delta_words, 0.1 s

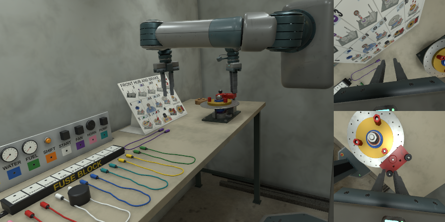R 379 255 1386, 0 100 0, -6 0 100, 30. L -10 211 1240, 0 100 0, 90 0 44, 30. Base. Camera 394, -2 24 97, 100 9 0

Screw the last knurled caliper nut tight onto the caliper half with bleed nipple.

R left 1 up 1 ccw 34 L right 0 tipaway 0 B500500500
